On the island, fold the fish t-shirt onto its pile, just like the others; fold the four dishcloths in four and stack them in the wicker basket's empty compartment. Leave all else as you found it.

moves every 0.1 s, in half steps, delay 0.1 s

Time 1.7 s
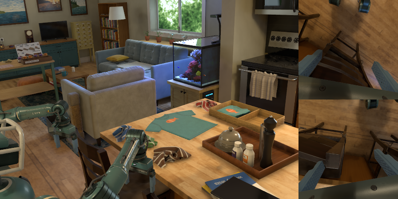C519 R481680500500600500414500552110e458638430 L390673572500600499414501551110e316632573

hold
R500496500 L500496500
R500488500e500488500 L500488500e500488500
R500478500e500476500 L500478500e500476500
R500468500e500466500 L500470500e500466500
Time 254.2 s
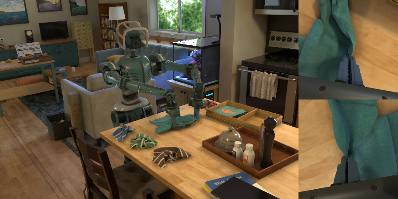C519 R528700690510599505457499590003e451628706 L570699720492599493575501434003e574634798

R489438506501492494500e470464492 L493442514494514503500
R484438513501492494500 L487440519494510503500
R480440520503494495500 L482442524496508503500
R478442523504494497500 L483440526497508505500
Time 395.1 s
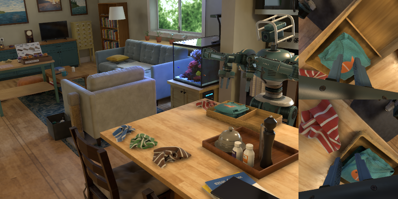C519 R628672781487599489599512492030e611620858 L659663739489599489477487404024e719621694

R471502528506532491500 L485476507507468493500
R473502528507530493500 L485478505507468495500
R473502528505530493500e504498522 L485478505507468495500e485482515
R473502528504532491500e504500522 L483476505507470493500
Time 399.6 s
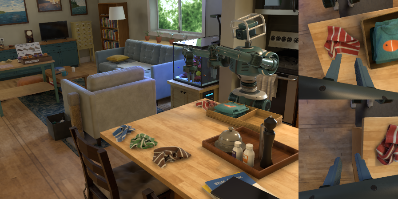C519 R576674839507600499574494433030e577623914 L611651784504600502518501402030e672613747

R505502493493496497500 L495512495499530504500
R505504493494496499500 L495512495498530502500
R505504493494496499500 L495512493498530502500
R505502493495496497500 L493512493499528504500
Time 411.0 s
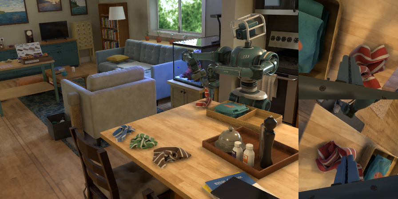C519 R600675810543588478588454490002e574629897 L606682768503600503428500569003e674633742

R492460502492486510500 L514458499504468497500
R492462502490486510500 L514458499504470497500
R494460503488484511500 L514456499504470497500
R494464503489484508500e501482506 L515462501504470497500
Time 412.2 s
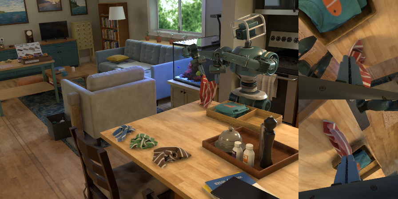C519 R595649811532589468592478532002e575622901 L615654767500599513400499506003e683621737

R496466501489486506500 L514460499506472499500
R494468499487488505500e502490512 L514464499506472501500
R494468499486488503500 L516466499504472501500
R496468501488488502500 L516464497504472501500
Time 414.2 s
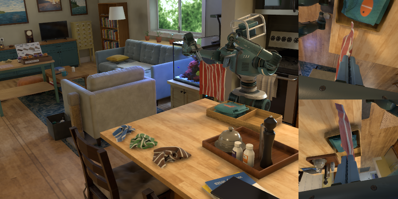C519 R591625812538579452579500562002e575619903 L626627766484597520421500438003e697609734

B498489507
R498500502 B496485511
B496480514
B495475517
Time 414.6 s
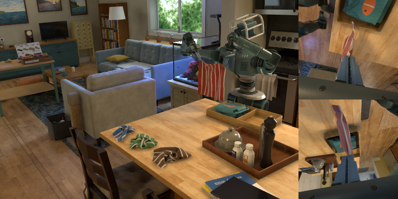C519 R590625814539579453577500564002e571619905 L627627770483597520423500436003e698610740

B494472520
B494469522
B494467524
B493465525
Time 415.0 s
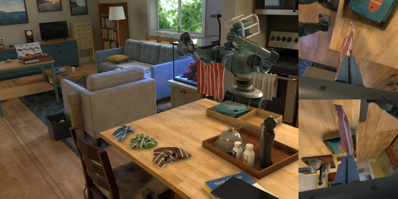C519 R586625819542579456572500569002e562619909 L626627778482597519428500431003e700610752

B493464525
B493464526
B493464526
B493466524
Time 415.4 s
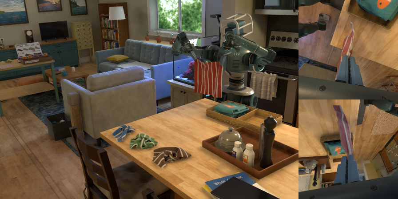C519 R582625825546579459566500575002e550619912 L625627787480597517434500425003e700610768

B494468522
B494471520
B495474519
B496478516
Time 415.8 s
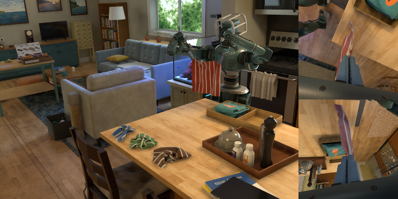C519 R578625830548579462561500579002e541619915 L623627794479597516439500421003e700610780

B497483512
B497488509
B498493506
B499497502
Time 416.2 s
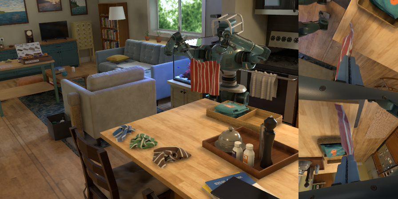C519 R576625832550579464559500581002e536619916 L622627798479597515441500419003e700609786

B500498502
B501495504
B501491508
B502488511
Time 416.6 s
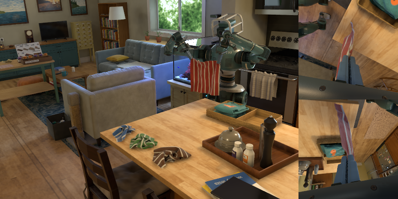C519 R575625832550579465558500581002e534619915 L622627798479597515442500419003e699609787

B502485514
B503482517
B503479520
B504476523
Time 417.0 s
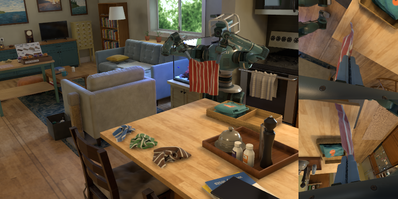C519 R572625831552579467554500584002e527619912 L621627799478597514446500416003e698610792

B504473525
B505471527
B505470529
B505468531
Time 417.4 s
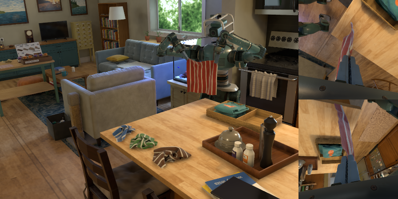C519 R567625829554579472546500589002e515619906 L618627802477597512454500411003e696610801

B505466532
B506464534
B507463535
B507463536
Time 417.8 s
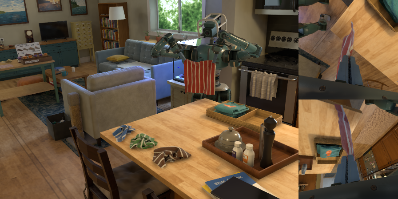C519 R561625826557579477537500593002e501619897 L614627804476597509463500407003e692610812

B506462536
B506462536
B506462536
B507462536
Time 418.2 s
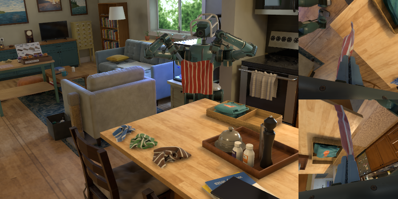C519 R555625822559579484526500596002e488619886 L610627807475597507474500404003e686610823

B507463536
B506464535
B505465533
B505467531
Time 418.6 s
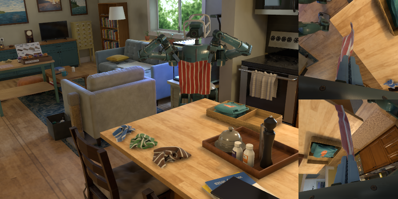C519 R549625818560579490516500599002e476619874 L606627808474597504484500401003e680610833

B505468530
B505470529
B505473526
B504475524
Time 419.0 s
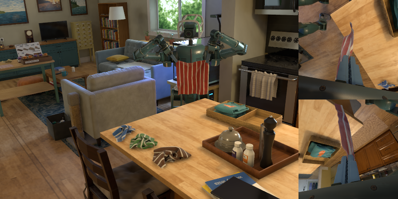C519 R545625814561579496507500600002e467619863 L602627809474597502493500400003e674610840

B503478521
B503481518
B503484515
B502487512
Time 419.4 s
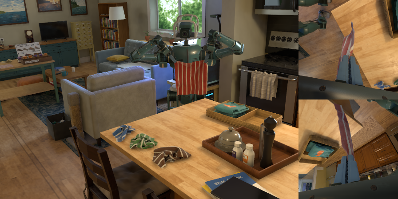C519 R542625811561579499501500600002e462619856 L600627810474597500499500400003e670609845

B501490510
B501493507
hold
B500499501
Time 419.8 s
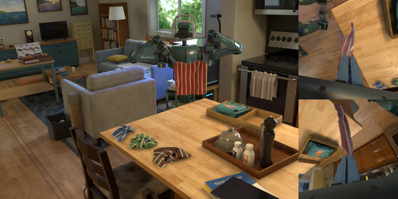C519 R542625810561579501499500600002e460619853 L599627810474597500501500400003e668609847

B501498501
B502495503
B503492505
B504490506
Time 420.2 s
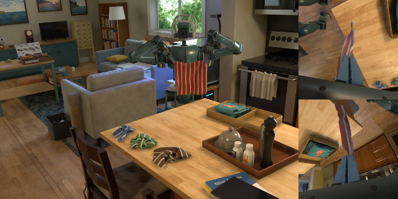C519 R541625809561579501498500600002e459619852 L599627810474597499502500400003e667609847

B505488507
B506486509
B507483510
B508481512
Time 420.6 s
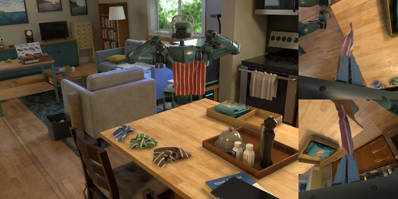C519 R538625806561579503496500600002e454619846 L595627808474597499504500400003e663610847

B509479513
B509477514
B510475515
B511473516
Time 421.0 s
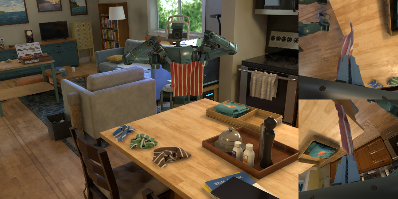C519 R533625800561579505491500600002e448619837 L590627805474597498509500400003e656610846

B512472517
B513471519
B513469520
B514467520
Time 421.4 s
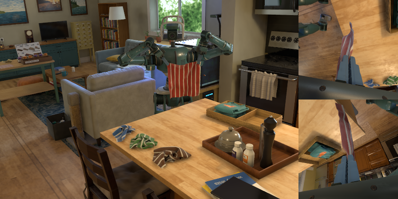C519 R527625792561579509486500599002e440619824 L584627800474597496514500401003e647610846

B514466521
B515465522
B516464523
B516463523
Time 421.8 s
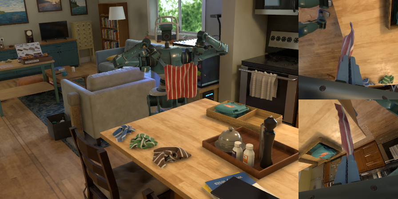C519 R520625783560579513479500598002e431619808 L576627794475597494521500402003e636610844

B516462523
B516462523
B517461524
B517461524
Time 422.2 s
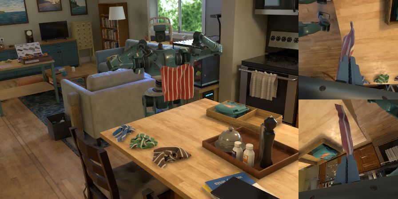C519 R513625772559579517472500596002e423619791 L569627787475597493528500404003e625610841

B517461524
B516461524
B516461525
B516462524
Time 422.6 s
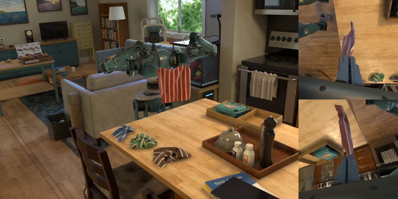C519 R507625760557579522465500594002e415619772 L561627780476597491535500406003e613610838

B517462524
B516463523
B516463523
B515464522
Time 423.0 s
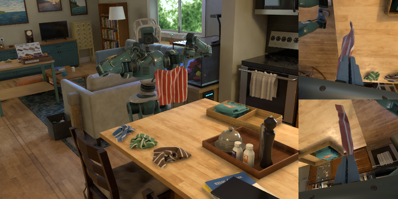C519 R502625748556579526458500591002e410619754 L555627772476597489542500409003e603610834

B515465521
B514467521
B514468520
B513469519
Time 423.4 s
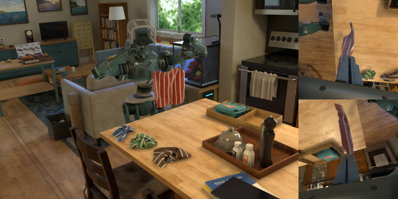C519 R499625737554579529452500588002e406619737 L550627764477597487548500412003e593610829

B512471518
B511473517
B511474516
B510476515
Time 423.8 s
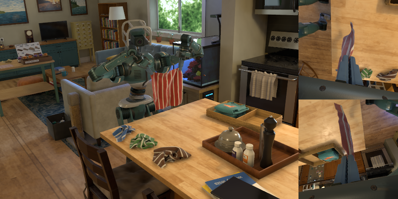C519 R497625728552579532448500585002e404619723 L546627758478597486552500415003e586610825

B509478514
B508480512
B508482511
B507484510
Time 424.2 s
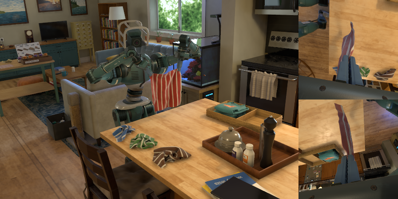C519 R495625722551579534444500583002e403619713 L543627753478597485556500417003e581609822

B506487508
B504489507
B503491505
B503493504
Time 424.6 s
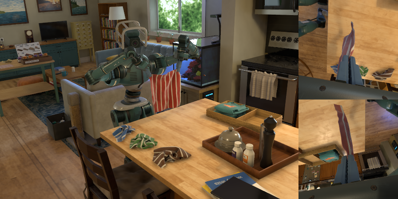C519 R494625718550579535442500582002e402619707 L542627751479597485558500418003e578609820

B502496503
hold
hold
hold
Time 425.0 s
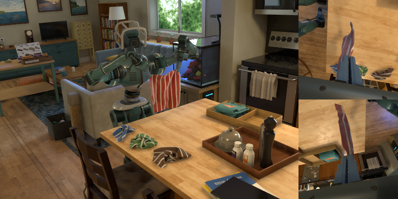C519 R494625717550579536442500581002e402619706 L542627750479597485558500419003e577609820

hold
hold
hold
hold
